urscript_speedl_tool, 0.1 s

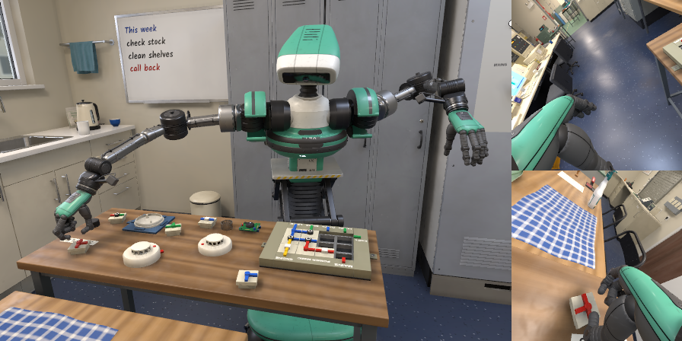R -549 443 884, -2 100 -3, -57 -4 -82, 18, tips 17 24 106, 17 70 108, 6 44 74, -10 41 66, -21 39 60. L 597 252 960, 1 100 0, 1 0 100, 96, tips 15 12 123, 21 -106 124, 4 -106 125, -13 -107 122, -28 -104 102. Base. Camera 1287, -1 28 96, 100 3 0

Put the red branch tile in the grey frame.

speedl(in_tool([0.007, 0.000, 0.061, 0.00, 0.00, 0.00]), a=5) # right
rq_move(206) # right
set_thumb([0.000, 0.000, 0.000]) # right
set_index([0.000, 0.000, 0.000]) # right
set_middle([0.000, 0.000, 0.000]) # right
set_ring([0.000, 0.000, 0.000]) # right
set_little([0.000, 0.000, 0.000]) # right
speedl(in_tool([0.000, 0.000, 0.000, 0.00, 0.00, 0.00]), a=5) # left
rq_move(0) # left
set_thumb([0.000, 0.000, 0.000]) # left
set_index([0.000, 0.000, 0.000]) # left
set_middle([0.000, 0.000, 0.000]) # left
set_ring([0.000, 0.000, 0.000]) # left
set_little([0.000, 0.000, 0.000]) # left
set_base([0.000, 0.000, 0.00])
